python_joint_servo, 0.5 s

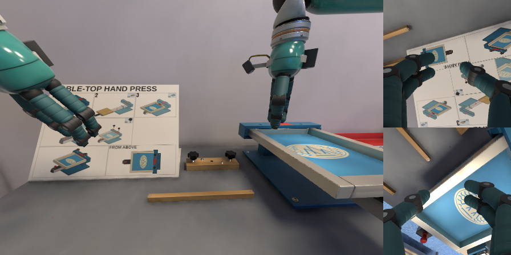R joints 84 60 -55 99 -89 103 -86, 474 -213 1007, -2 -2 -100, 79 -61 0, 47, tips 0 -32 145, 12 31 147, -12 32 146. L joints 65 71 -42 135 68 -87 -37, 431 193 996, 46 -11 -88, 36 93 7, 34, tips 0 26 145, 12 -25 146, -12 -25 146. Torso joints 473. Base. Camera 201 -5 1071, 96 -5 -29, -5 -100 0
right.servo_j([1.458, 1.054, -0.956, 1.730, -1.546, 1.795, -1.498])
right.gripper.move(0.047)
right.move_thumb(0.000, -0.032, 0.145)
right.move_index(0.012, 0.031, 0.147)
right.move_middle(-0.012, 0.032, 0.146)
left.servo_j([1.134, 1.244, -0.737, 2.359, 1.178, -1.513, -0.648])
left.gripper.move(0.034)
left.move_thumb(0.000, 0.026, 0.145)
left.move_index(0.012, -0.025, 0.146)
left.move_middle(-0.012, -0.025, 0.146)
torso.move(0.473)
base.move(0.000, 0.000, 0.000)

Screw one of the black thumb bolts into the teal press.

right.servo_j([1.574, 0.775, -1.030, 1.247, -1.649, 1.739, -2.326])
right.move_thumb(0.000, -0.033, 0.145)
right.move_index(0.012, 0.031, 0.146)
left.move_index(0.012, -0.024, 0.146)
left.move_middle(-0.012, -0.024, 0.146)
